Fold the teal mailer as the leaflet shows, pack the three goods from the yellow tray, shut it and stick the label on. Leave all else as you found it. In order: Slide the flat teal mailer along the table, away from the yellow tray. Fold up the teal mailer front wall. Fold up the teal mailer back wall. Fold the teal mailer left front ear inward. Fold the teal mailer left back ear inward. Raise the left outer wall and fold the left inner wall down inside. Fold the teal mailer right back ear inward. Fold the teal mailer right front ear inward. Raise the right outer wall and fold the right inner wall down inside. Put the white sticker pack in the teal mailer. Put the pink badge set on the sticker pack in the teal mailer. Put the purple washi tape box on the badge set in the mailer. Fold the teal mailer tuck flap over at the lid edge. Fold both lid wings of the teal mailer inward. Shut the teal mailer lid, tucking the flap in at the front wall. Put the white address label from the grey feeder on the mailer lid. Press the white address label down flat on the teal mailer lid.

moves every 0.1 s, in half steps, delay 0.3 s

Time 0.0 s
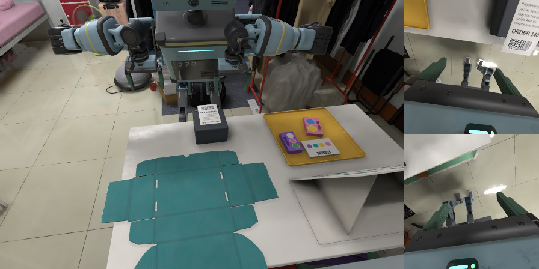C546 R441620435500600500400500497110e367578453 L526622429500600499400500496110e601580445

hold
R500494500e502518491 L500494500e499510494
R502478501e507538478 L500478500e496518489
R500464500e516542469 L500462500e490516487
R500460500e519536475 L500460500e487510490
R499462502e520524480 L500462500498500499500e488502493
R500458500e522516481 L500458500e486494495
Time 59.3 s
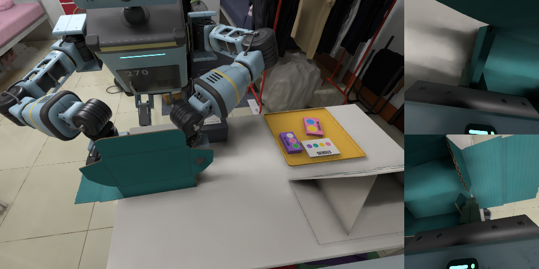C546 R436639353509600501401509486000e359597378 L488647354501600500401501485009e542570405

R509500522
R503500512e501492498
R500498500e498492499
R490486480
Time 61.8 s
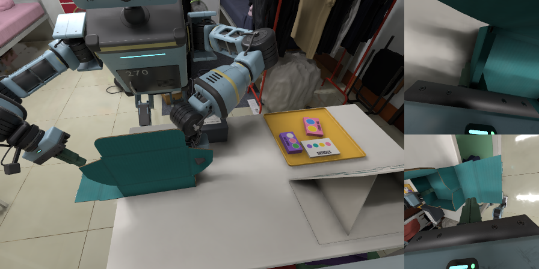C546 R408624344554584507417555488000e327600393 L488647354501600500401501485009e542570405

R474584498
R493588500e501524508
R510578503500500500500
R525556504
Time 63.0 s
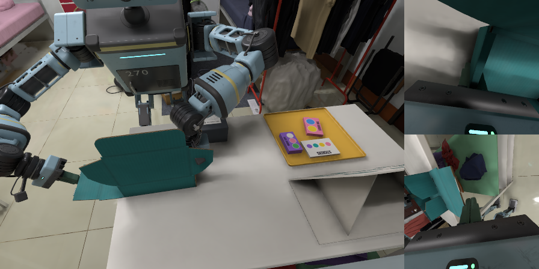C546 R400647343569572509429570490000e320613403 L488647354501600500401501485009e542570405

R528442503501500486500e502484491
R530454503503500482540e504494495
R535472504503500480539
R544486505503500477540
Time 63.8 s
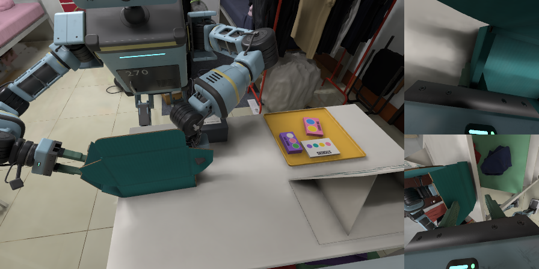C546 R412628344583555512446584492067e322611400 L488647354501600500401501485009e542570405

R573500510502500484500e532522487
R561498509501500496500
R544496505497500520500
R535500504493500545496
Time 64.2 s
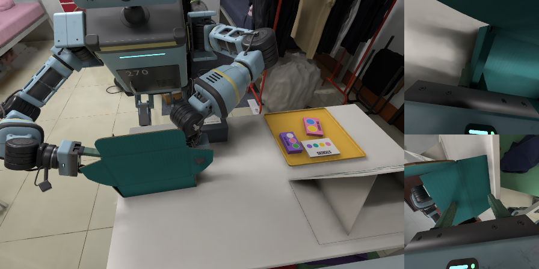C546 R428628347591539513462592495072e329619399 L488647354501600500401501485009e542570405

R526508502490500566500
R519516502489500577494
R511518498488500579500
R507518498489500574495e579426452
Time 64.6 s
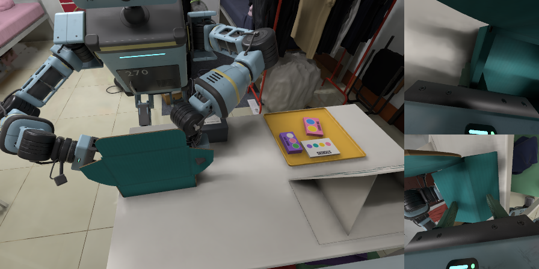C546 R437628348581557512444582492067e334615393 L488647354501600500401501485009e542570405

R500522497491502561500e572440464 L498502499
R497524498492502550494
R494530498494500538500
R496534499496500532496
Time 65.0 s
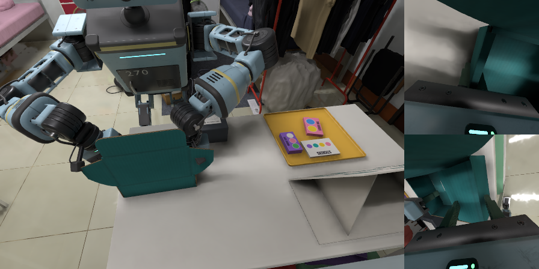C546 R440631349539592506409540487057e349598381 L489647354501600500401501485009e542570405

R493536500498500526500
R491538498497500520500
R487534498497500518500
R486526499498500516476
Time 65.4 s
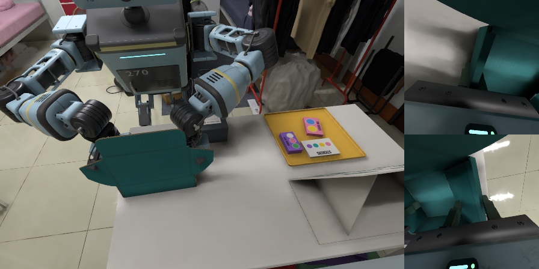C546 R439637348513599502402513486048e360592377 L489647354501600499401501485009e542570405

R481512498
R478500496500500503466
R481498495
hold
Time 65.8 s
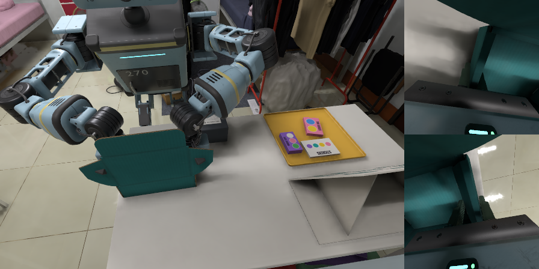C546 R437643348501600500401501486030e364593377 L488647354501600499401501485009e542570405

R494500498
hold
hold
R500514500
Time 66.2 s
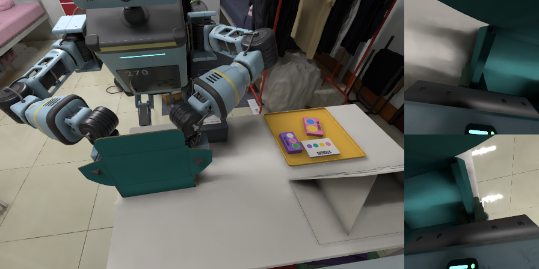C546 R434643348502600500401502486009e362593377 L488647354501600499401501485009e542570405

R500528500
R500538500
R500544500e502514501
R499540502
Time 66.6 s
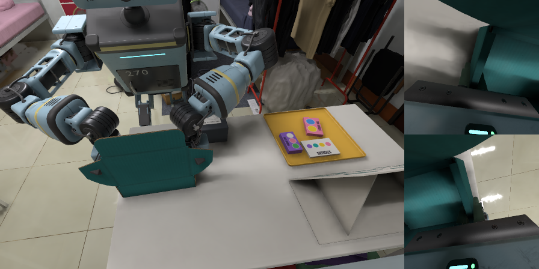C546 R434643348501600500401501486009e362593377 L488647354501600499401501485009e542570405

hold
R499530502
hold
hold
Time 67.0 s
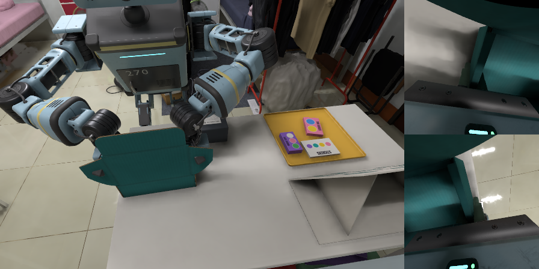C546 R434645347501600499401501485010e362593377 L488647354501600499401501485009e542570405

R499516502 L497502500500502500500
R499504502502502501521 L496500502502504501521
R499502502
hold
R500498500
R501490498500500500503 L500492500500500500503
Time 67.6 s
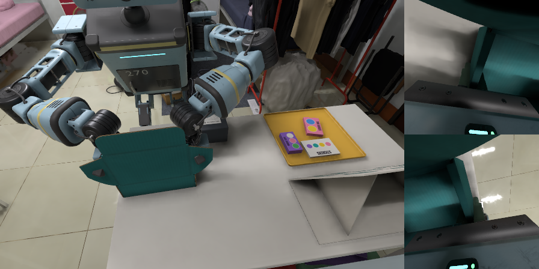C546 R434645347501600499401500486010e362593377 L488647355500600500401500485014e542570405

R501458498 L500460500
R498420499501500498506 L502422501499500502506
R488396503502500494500e482450501 L511394506500500507500e524454528
R469394504504500485500e454454508 L523390510499500512519e535458537
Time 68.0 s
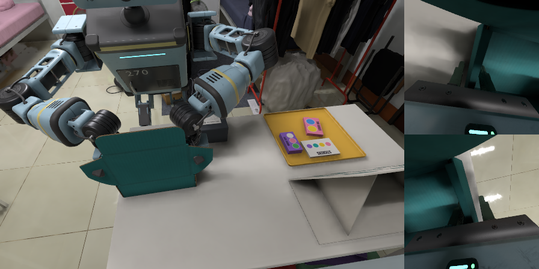C546 R434645348500600500401500486033e362593377 L488646355500600500401500486033e542570405

R435426506505500466500 L528422509e530468533
R405466506509500449496 L530464507500502500530
R394488505508500443500 L528484503502502494500
R408494503508500450500 L530490503503504490516
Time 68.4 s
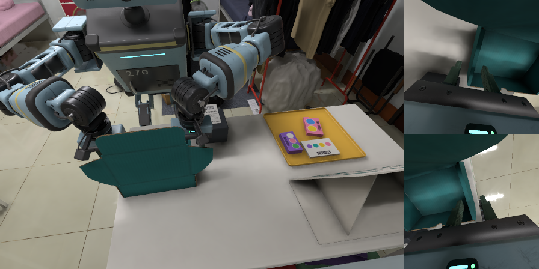C546 R431625348506600501401506486039e358584377 L490626356495600499401495486053e547561410

R448496503505500471500 L548496506500508493500
R484500501503500490500 L568500509501512496500
L606502513501524498500e557512548
L635502517500536500500e570518566
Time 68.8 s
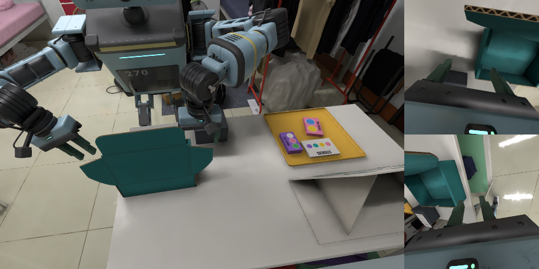C546 R410619349543590505411543487035e328592391 L497620357498600499401498488088e550558414

L639502518500540500500e566524568
L629502518500542500500e554522564
L624504516500544500500e543520555
L626508516501548498500e537524551
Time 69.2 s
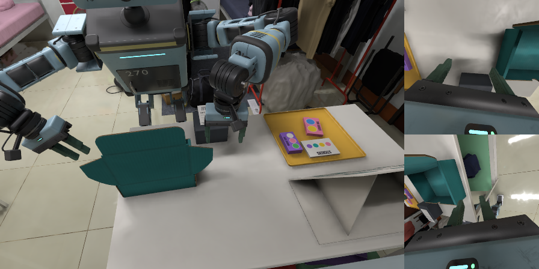C546 R409619349547588507413548487035e325593393 L519620360500600500400500506088e562561424

L625514517501552498500e532528547
L624516516500554500500e525522539
L619518515500556500500e521520536
L615520514498558499500e515516526
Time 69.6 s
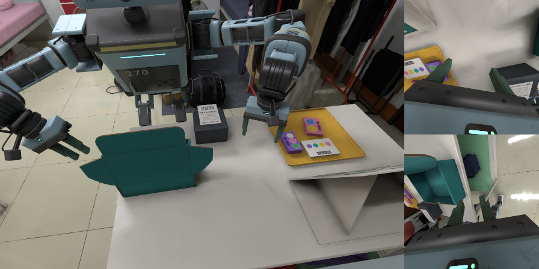C546 R408619349547588507413547488035e325593393 L547621364500600500408500539088e572566437

L610522513498558499500
L604522511498558499500
L596522513500556500500
L586522510500552500500
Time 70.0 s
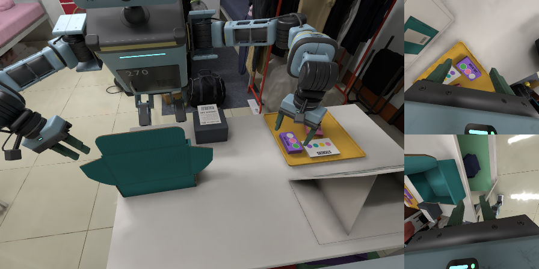C546 R409619349547588507413547487035e325593393 L573625368500600500431500573088e577571444

L570520508498546499500
L551516506500538497500
L532510504500524497500
L517506501500514500500
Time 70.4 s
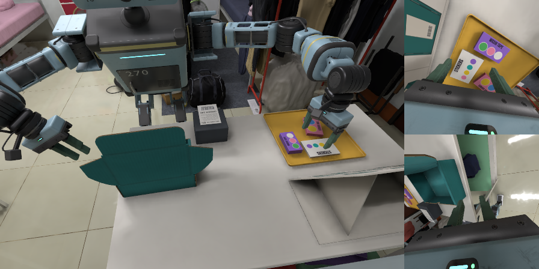C546 R409619349547588507413547488035e325593393 L594630370499600500466500594088e578575446

hold
hold
hold
hold
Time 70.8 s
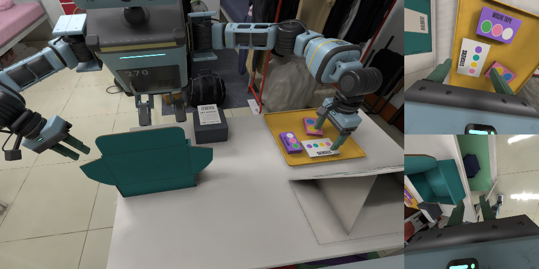C546 R409619349547588507413547488035e325593393 L602632372500600500486500599088e577576444

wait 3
L500498500
L499498502
hold
L500500500
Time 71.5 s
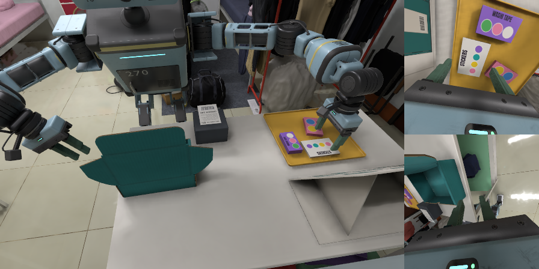C546 R409619349547588507413547488035e325593393 L602632371500600500486500599088e577576444

hold
L500506500500500500497
L501532506e502504504
L503558510500502500500e504512508
L504562508
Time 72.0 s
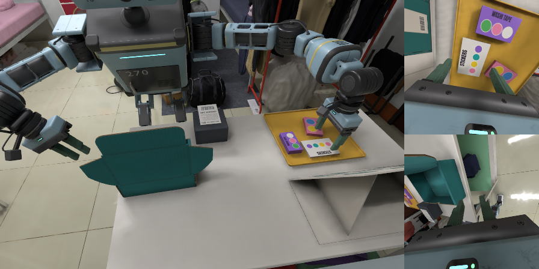C546 R409619349547588507413547488035e325593393 L602632372500600500486500599088e577576444

L502554504
L500530500
hold
L500500500
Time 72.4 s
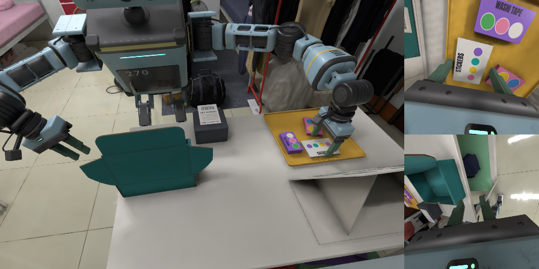C546 R409619349547588507413547488035e325593393 L603643373500600500487500599085e578579445

L500500500500500500460
L500500500500500500460
L500500500500500500460
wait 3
L500500500500500500460
L500500500500500500490
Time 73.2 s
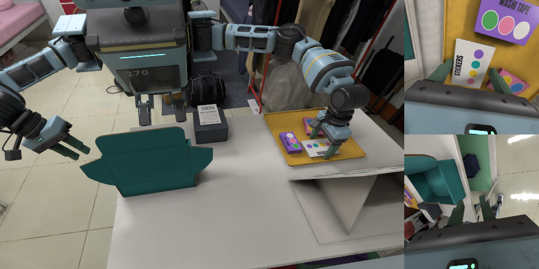C546 R409619349547588507413547488035e325593393 L603646373500600500487500599085e578580445

L500498500500500500490
L500482500500500500490
L500462500
L500444500
L500438500
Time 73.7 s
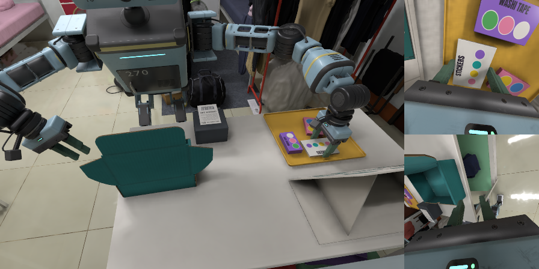C546 R409619349547588507413547488035e325593393 L603646373500600500487500599073e578580445

L500458500
hold
hold
hold
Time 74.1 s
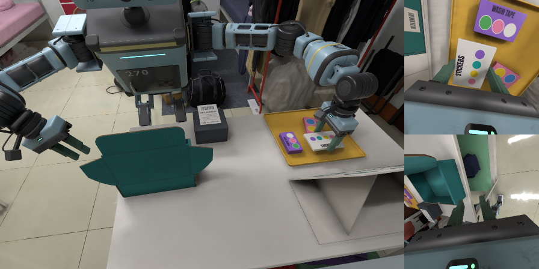C546 R409619349547588507413547488035e325593393 L603635373500600500487500599073e578577446

L462492494500480500500e500488503
L421482488500460500500
L396476484501450498500
L388478483500446500500
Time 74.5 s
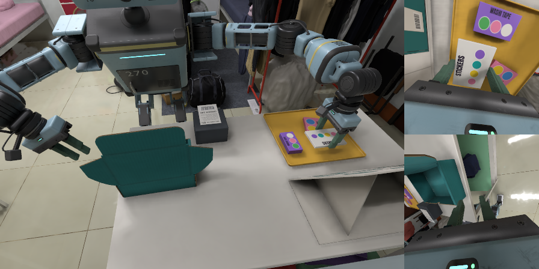C546 R409619349547588507413547488035e325593393 L602633373500600500485500599073e578577446

L377478480500442500500e491480483
L370478479502440501500e485476474
L363478479502440501500e479476461
L359480478500442500500e474476455
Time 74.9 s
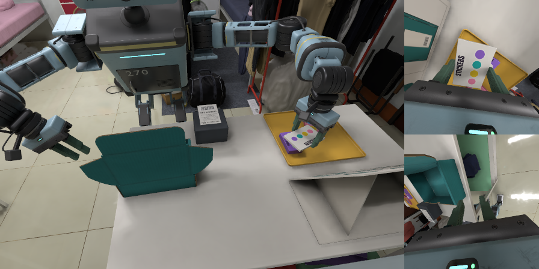C546 R409619349547588507413547488035e325593393 L579628369501600499449501586073e578574447

L357484477500444500500e466472446
L359488478499446502500
L366492478502450501500
L367496480502454501500e445478433
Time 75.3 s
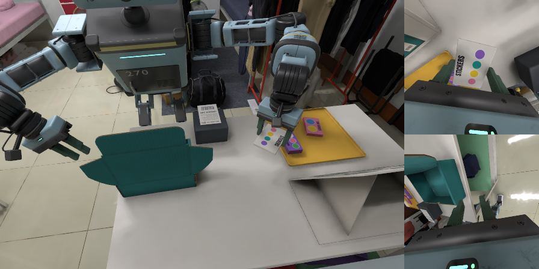C546 R409619349547588507413547488035e325593393 L549624364501600500417501556073e574569439

L369498478499456502500e438474436
L373498479499460502500
L375500480500466500500
L373500479500470500500e419486438
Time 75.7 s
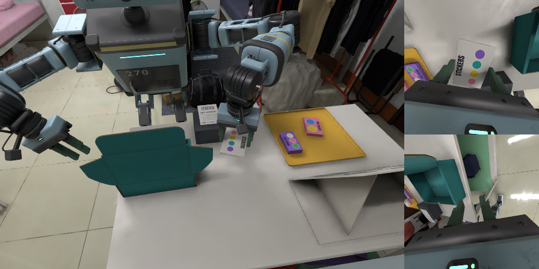C546 R409619349547588507413547488035e325593393 L519622359501600500403500523073e563563425

L370500479500472500500e409486441
L370500479499476502500e406492446
L377506480499484502500e403498452
L387512480499492502500
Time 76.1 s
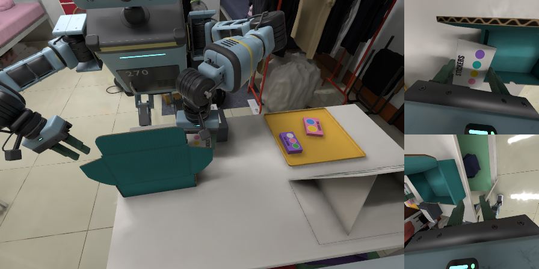C546 R409619349547588507413547487035e325593393 L492622355500600500400500497073e547560411

L414536485
L443558489
L475578493500500500500
L494582498e490540487
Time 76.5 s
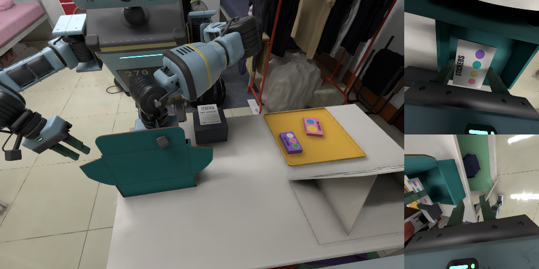C546 R408619349547588507413547488035e325593393 L466624350500600500401500487073e526559401

L500572500e496532492
L500552500498500499516e498522496
L500528500
L502508501
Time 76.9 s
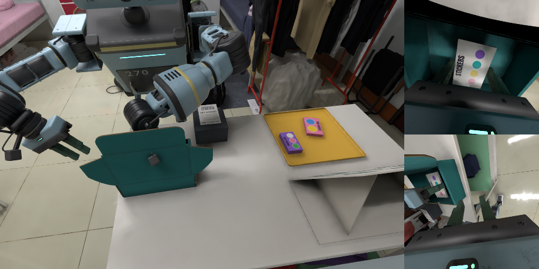C546 R409619349547588507413547487035e325593393 L461641349500600501401500487073e519568396

hold
L501494498499500502506
L501460498
L504422501500500500500
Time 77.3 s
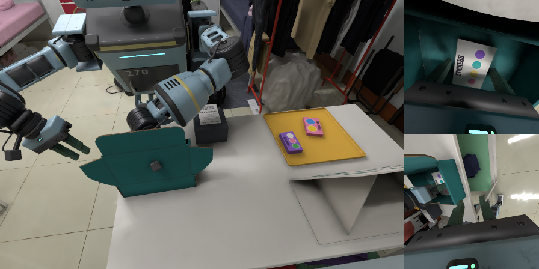C546 R409619349547588507413547487035e325592393 L461646349501600500401501487089e518571395

L520394503e518442519
L540392507500500500496e532442524
L567424518e559458532
L590462531503502500489e581478539
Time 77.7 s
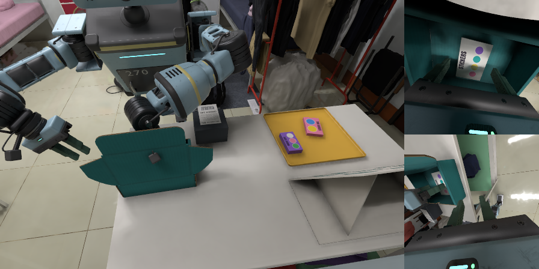C546 R408619349547588507413547488035e325593393 L462635349500600499401500487095e520567397

L618484547503504500500e606488555
L632492558500504500500e618494572
L640496561500504500500e618506582
L636498556501506498500e606510588
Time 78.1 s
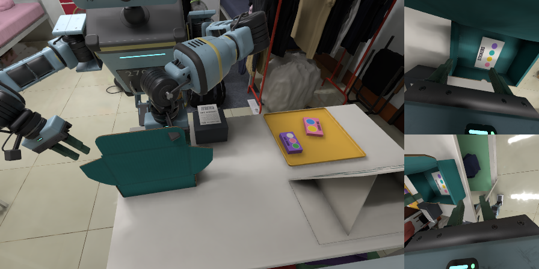C546 R408619349547588507413547488035e325593393 L478620354500600500401500488083e532558404

L632500548501508498500e589518585
L630500544503508500500e579524588
L631502542503508500500e569526588
L627504541500508500500e559532585
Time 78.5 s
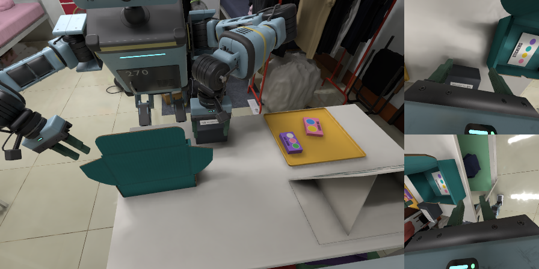C546 R409619349547588507413547487035e325593393 L507619367500600499400500492083e557558421

L625506540500508500500e553548583
L630510541501508498500
L630514541501510498500
L629516542501510498500
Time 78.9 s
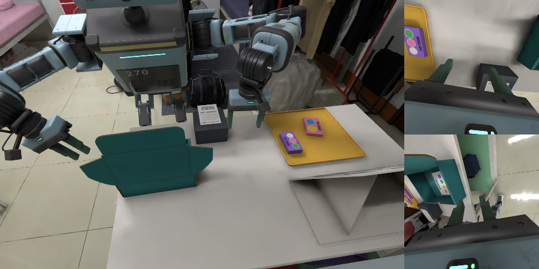C546 R409619349547588507413547487035e325593393 L535620376499600499400499498083e573564440

L627518541500510497500
L624518539498510499500
L617520538500510500500
L613522536501508498500
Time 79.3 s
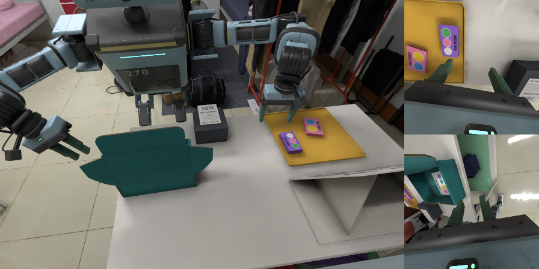C546 R409619349547588507413547488035e325593393 L564623386500600500400500505083e581574458

L604522531501508498500
L594522529500508500500
L577518524498508499500
L558516519500506497500
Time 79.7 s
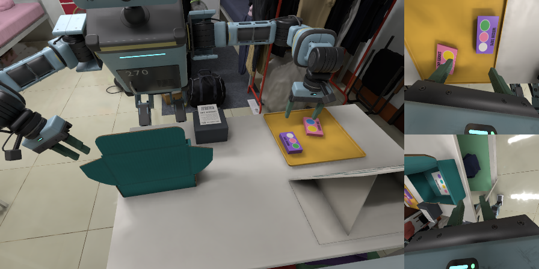C546 R409619349547588507413547488035e325593393 L589628394500600500401500512083e584580470

L539510512501504498500
L521506506500502500500
L509502502
hold
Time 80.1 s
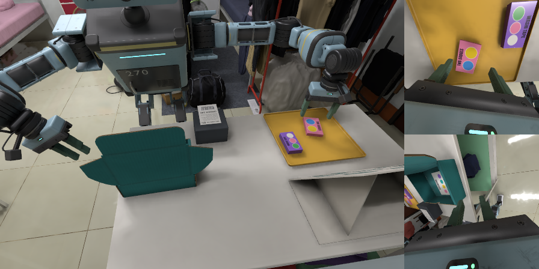C546 R409619349547588507413547488035e325593393 L604631399500600500402500517083e584582473

hold
hold
hold
L498530499
L497560498
